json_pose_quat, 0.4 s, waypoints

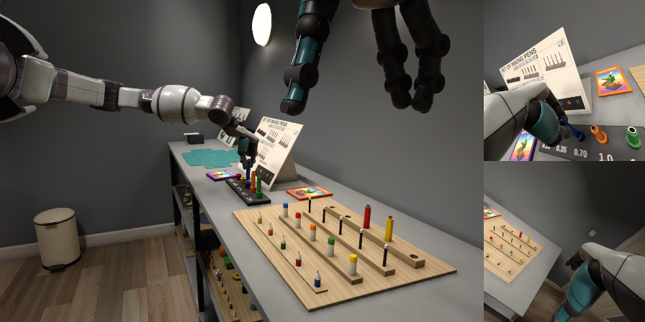R 546 -408 406, 0 0 -100, 100 0 0, 119, tips 21 -14 152, 30 130 154, 6 130 155. L 780 441 117, 1 1 -100, -90 -44 -2, 0, tips 22 -44 153, 24 -73 154, 9 -56 79. Base. Camera 323 -657 415, 36 90 -23, 93 -37 -2
{"right": {"position": [0.546, -0.408, 0.406], "rotation": [0.000, 0.708, 0.707, 0.001], "gripper": 0.119, "thumb": [0.021, -0.014, 0.152], "index": [0.030, 0.130, 0.154], "middle": [0.006, 0.130, 0.155]}, "left": {"position": [0.780, 0.441, 0.117], "rotation": [0.008, -0.849, 0.528, -0.002], "gripper": 0.000, "thumb": [0.022, -0.044, 0.153], "index": [0.024, -0.073, 0.154], "middle": [0.009, -0.056, 0.079]}, "base": [0.000, 0.000, 0.000]}

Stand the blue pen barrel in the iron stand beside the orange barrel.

{"left": {"position": [0.778, 0.440, 0.114], "rotation": [0.018, -0.866, 0.499, -0.018], "thumb": [0.024, -0.058, 0.149], "index": [0.026, -0.061, 0.150], "middle": [0.009, -0.055, 0.080]}}
